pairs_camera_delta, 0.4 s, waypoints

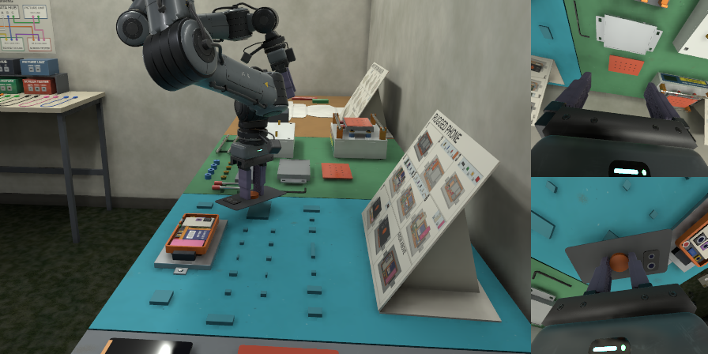R -32 35 1164, -2 95 32, -71 21 -67, 33. L 70 -248 1408, 34 90 27, 8 -31 95, 94. Base. Camera 458, 1 -95 -31

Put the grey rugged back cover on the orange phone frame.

R: position x=-38 y=+15 z=-46 rotation rx=-0.8 ry=+41.1 rz=+13.4 grip=-32 | L: position x=+0 y=+0 z=+0 | base forward=+0 left=+0 turn_left=+0.0
